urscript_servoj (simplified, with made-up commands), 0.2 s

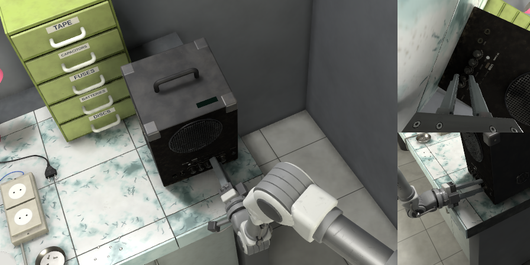R joints -24 78 -2 92 27 -75 65, 681 160 56, 100 -5 -8, 10 37 92, 23. Torso joints 309. Camera -41 369 1192, 59 -14 -79, -39 -91 -12
servoj([-0.4144, 1.3656, -0.0266, 1.5982, 0.4745, -1.3174, 1.1312])
rq_move(181)
set_torso([0.309])

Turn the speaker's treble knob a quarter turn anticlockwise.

servoj([-0.3432, 1.3638, 0.0604, 1.5995, 0.4263, -1.3441, 1.3414])
